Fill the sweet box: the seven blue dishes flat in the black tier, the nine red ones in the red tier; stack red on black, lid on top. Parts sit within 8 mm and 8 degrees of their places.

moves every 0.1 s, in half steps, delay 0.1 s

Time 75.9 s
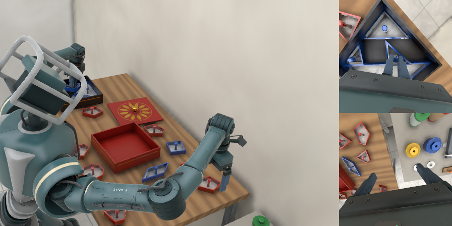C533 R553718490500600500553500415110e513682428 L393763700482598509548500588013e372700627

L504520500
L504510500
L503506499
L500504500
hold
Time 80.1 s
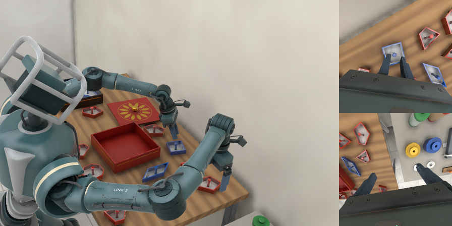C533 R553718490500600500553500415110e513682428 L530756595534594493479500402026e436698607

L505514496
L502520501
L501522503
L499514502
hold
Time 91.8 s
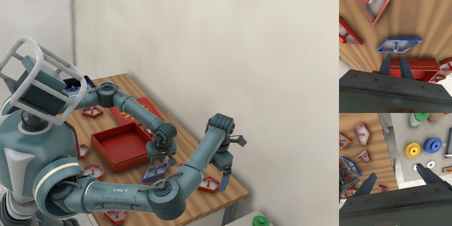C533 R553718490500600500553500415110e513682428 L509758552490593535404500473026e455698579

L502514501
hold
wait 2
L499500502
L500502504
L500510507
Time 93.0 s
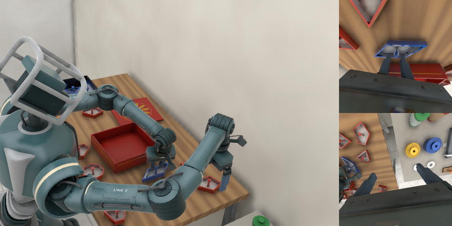C533 R553718490500600500553500415110e513682428 L509766554490593535404500473026e455703580

L500506500
hold
hold
L500500500500502500474
hold
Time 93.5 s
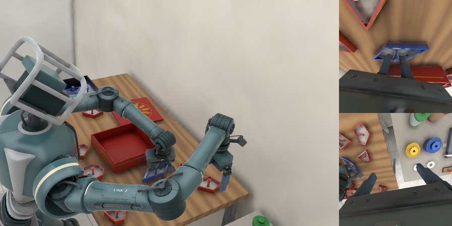C533 R553718490500600500553500415110e513682428 L509768554490593535404500473026e455704580

hold
hold
hold
hold
L500486500
L499468502
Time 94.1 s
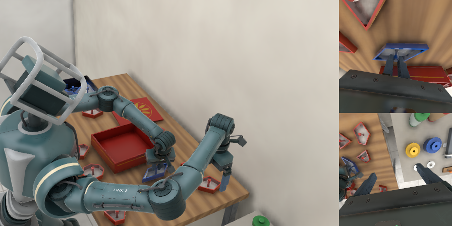C533 R553718490500600500553500415110e513682428 L509769554490593535404500473013e455704580

L491436513
L478412531
L457418560e457432563
L435442586e436434585
L424470603499498502500e422460595
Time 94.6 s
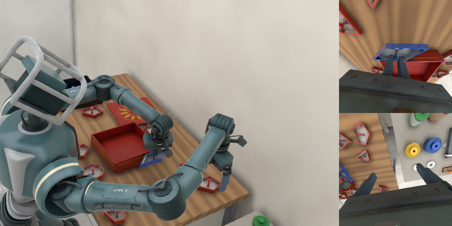C533 R553718490500600500553500415110e513682428 L504752561491593535404500474013e450692588

L420492610
L419502612
L417502611
L417502611
L420500610502498501500
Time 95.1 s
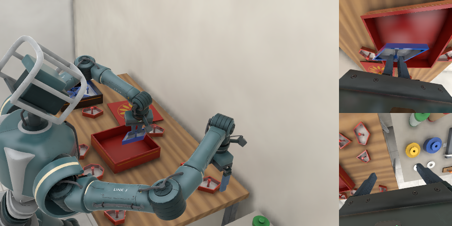C533 R553718490500600500553500415110e513682428 L482748590490593534404500473013e425687613

L420500610
L418500609e385508538
L418500609e387510527
L420500610e391514518
L420500610
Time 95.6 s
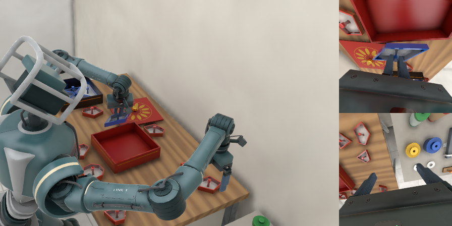C533 R553718490500600500553500415110e513682428 L460748620490593535404500472013e394690625

L421500608500498500500
L420500610
L420500610
L422500607
L421500608
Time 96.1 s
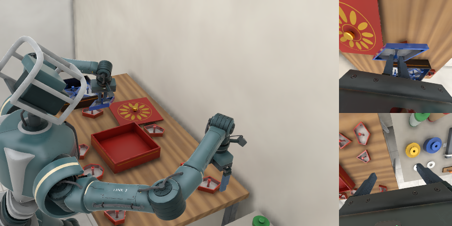C533 R553718490500600500553500415110e513682428 L438749651489593534404499471013e369697626

L420500610
L421498608
L421498608
L420500610
L421500611
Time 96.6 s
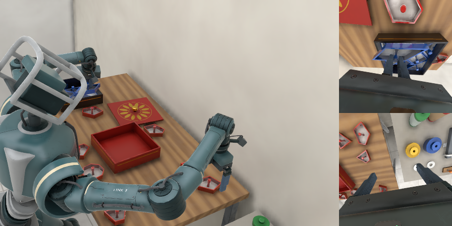C533 R553718490500600500553500415110e513682428 L416749680489593534404499471013e357702623

L426498607
L431498600e531486508
L438498589503498499500
L461496561
L482500531
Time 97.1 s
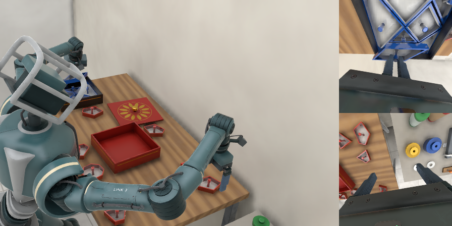C533 R553718490500600500553500415110e513682428 L395749708489593534404499471013e363700625

L499506513
L502514504500500500500
L503520499
L503518499
L501510498
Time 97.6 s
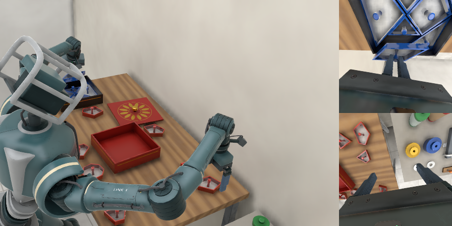C533 R553718490500600500553500415110e513682428 L392752713489593535404499470013e366701626

L500502500
L500500500
hold
hold
L502498501
L501500503
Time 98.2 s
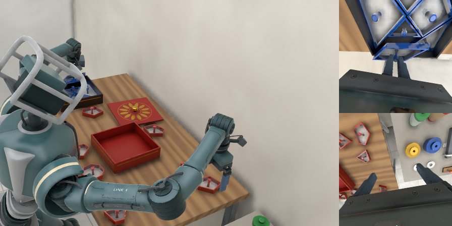C533 R553718490500600500553500415110e513682428 L392753713489593535404499470013e366701626

L502504504
L504508505500502500500
L504518505
L502530504
L499538502
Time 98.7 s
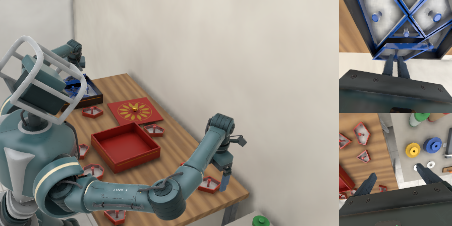C533 R553718490500600500553500415110e513682428 L393756714489593535404499471013e368702626

L500538500
L500532500
L500526500
L500516500
L500510500
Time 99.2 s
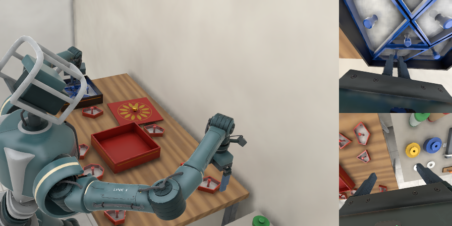C533 R553718490500600500553500415110e513682428 L393765714489593535404499471013e369705626

hold
L500504500
hold
hold
L501498498
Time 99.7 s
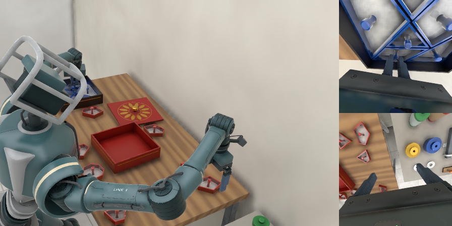C533 R553718490500600500553500415110e513682428 L393767714489593535404499471013e369705626

hold
hold
L500500500500500500513
hold
L500500500
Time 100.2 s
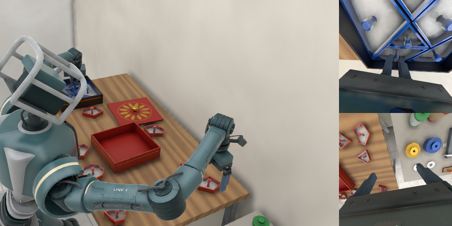C533 R553718490500600500553500415110e513682428 L393767714489593535404499471021e369705626

hold
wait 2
L500486500
L501470498
L507454493498502499500
L517450480496506500500
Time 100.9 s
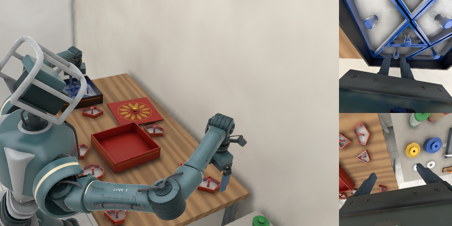C533 R553718490500600500553500415110e513682428 L393763714489593535404499471026e369704626

L539466454494514498500
L561488427492520497500
L573498412489524498500
L582500403488528500500
L580502397487530499500
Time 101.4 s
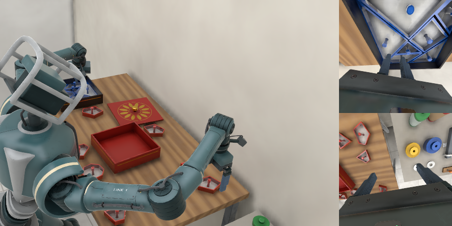C533 R552718490500600500553500415110e513682428 L405756699495595530401500485026e361703624

L576504397487528499500e493494496
L572502392486528500500
L570500388486530500500
L563502388486530503500
L557504385486530503500
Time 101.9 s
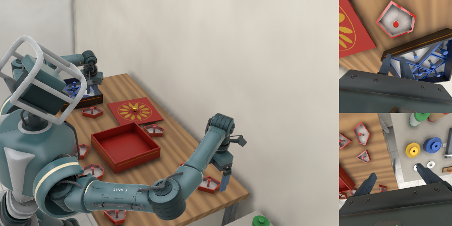C533 R553718490500600500553500415110e513682428 L426756671502598520401499513026e359702624

L554502380486528503500
L548502377486528503500
L541502374488528504500e523488505
L534502370488530504500e527486506
L527500365487530506500e533490507
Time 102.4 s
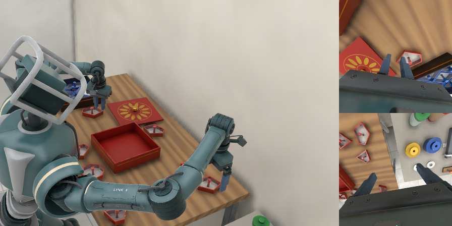C533 R553718490500600500553500415110e513682428 L439757638502600508408499539026e363701625

L522502367487528506500e541488507
L516502360488528507500
L511500357488528507500
L508500355487528509500
L504500353489528510500e590478501
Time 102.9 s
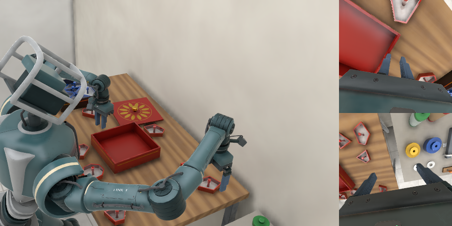C533 R553718490500600500553500415110e513682428 L444757601497600498422499562026e375697627

L501500351490530508500e601474494
L496500350490530508500e616476482
L495500356489526510500e623482472
L493500367492524509500
L495500401494518506500
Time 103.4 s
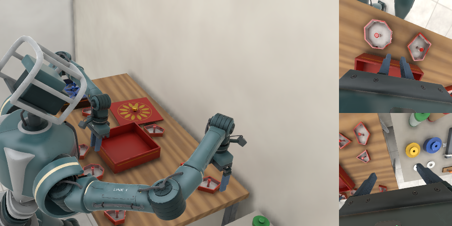C533 R553718490500600500553500415110e513682428 L444756561487599492441499581026e404691623

L497502441495510504500
L500510471496504502500
L501516491
L501520498
L502520501
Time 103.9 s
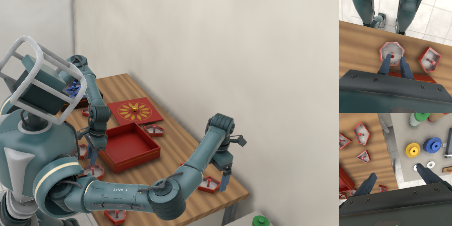C533 R553718490500600500553500415110e513682428 L443758547483598491449499586026e419691618

L500512500
hold
hold
hold
L504500498
L507502497
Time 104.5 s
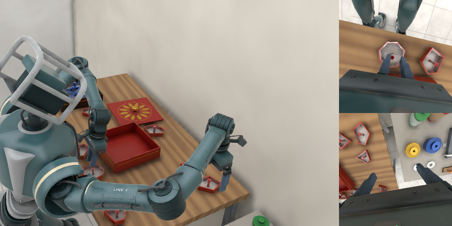C533 R553718490500600500553500415110e513682428 L443761547483598491449499586026e419693618

L509510497
L510520495
L508528495
L504532498e509510497
L502526501
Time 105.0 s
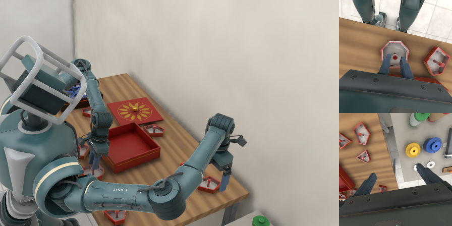C533 R553718490500600500553500415110e513682428 L445765545483598491449499586026e422695617

L502514501
L500506500
hold
hold
L500500500500500500474
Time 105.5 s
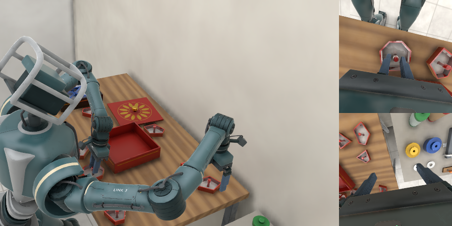C533 R553718490500600500553500415110e513682428 L445769546483598491449499586026e423696616

hold
hold
hold
hold
hold
L498486499
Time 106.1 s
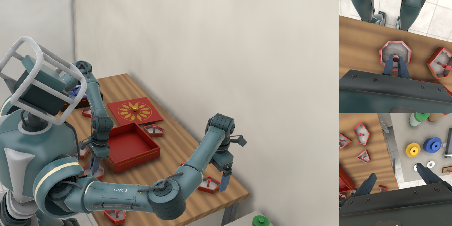C533 R553718490500600500553500415110e513682428 L445769546483598491449499586013e423696616

L498466499
L500434500
L502410504
L509408515500494500500
L522426533499486502500e463464509
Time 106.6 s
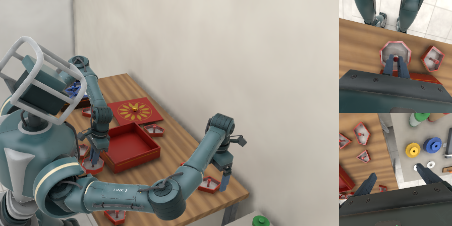C533 R553718490500600500553500415110e513682428 L445755546483598491449500586013e420690617

L544458564499472502500
L563484591500458500500
L571500608500452500500
L575502613501450498500e470512514
L570500605503454499500e487506506
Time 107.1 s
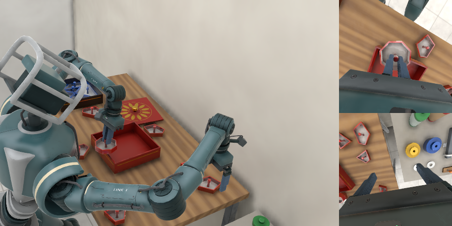C533 R553718490500600500553500415110e513682428 L458745565486598485426500567013e408688621

L564500593503460499500e496504502
L544502564501472498500
L523502534501484498500
L510508514
L503516502
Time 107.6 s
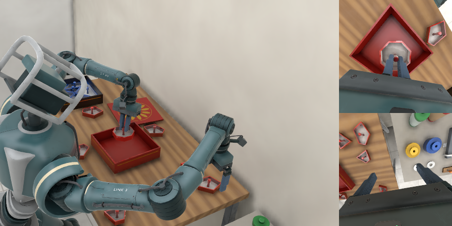C533 R553718490500600500553500415110e513682428 L472745586492598482408500540013e406689622

L501522498
L500520500
L500510500
hold
hold
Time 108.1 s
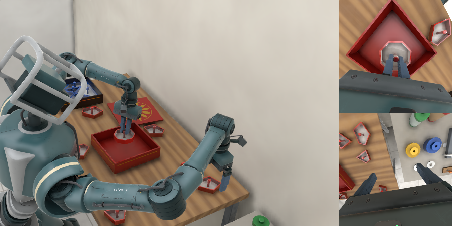C533 R553718490500600500553500415110e513682428 L473750586492598483408500540013e407691623

L501500498
L503500499500498500500
L506504502
L507512500500496500500
L506526499
L504536500
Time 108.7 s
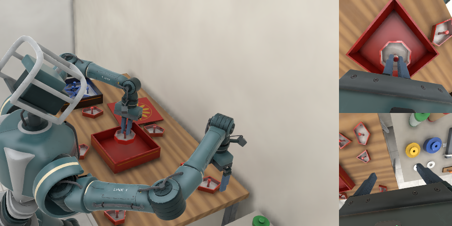C533 R553718490500600500553500415110e513682428 L474751586492598482408500538013e408692623

L502544501
L500546500
L500540500
L500532500
L500520500e503502499
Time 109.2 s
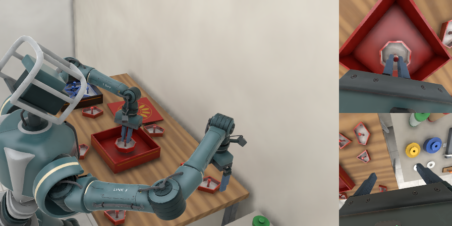C533 R553718490500600500553500415110e513682428 L474762586492598482407500538013e409697623

L500512500
L500504500
L500504500
hold
hold
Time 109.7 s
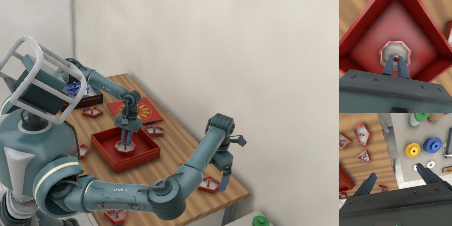C533 R553718490500600500553500415110e513682428 L474766586493598482407500538013e409698623

L500500500500500500513
hold
hold
hold
hold
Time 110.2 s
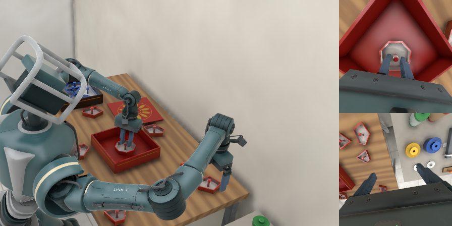C533 R553718490500600500553500415110e513682428 L474766586492598482407500538026e409698623

hold
L500486500
L497470501
L488458497499502502500
L471456493496506502500
L435470487493516503500
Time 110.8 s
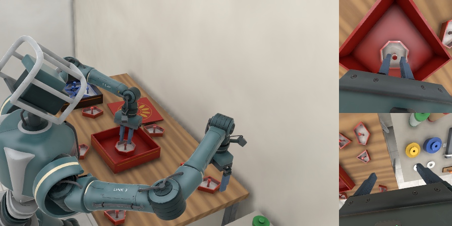C533 R553718490500600500553500415110e513682428 L473760586492598482408499538026e408696623

L399488480492524505500
L376498475488528507500e413506518
L367500474487530509500e406508513
L369500475489530510500e410512506
L379500477489526510500e416514501
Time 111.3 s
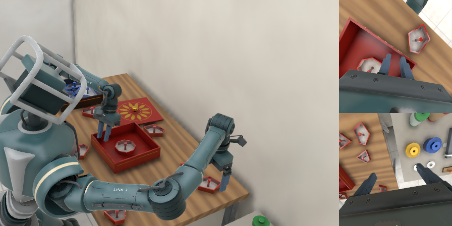C533 R553718490500600500553500415110e513682428 L446756581483596477418500557026e388696627

L409500482493520507500
L445502489495514504500
L474508495
L491516499
L498520499501500503500
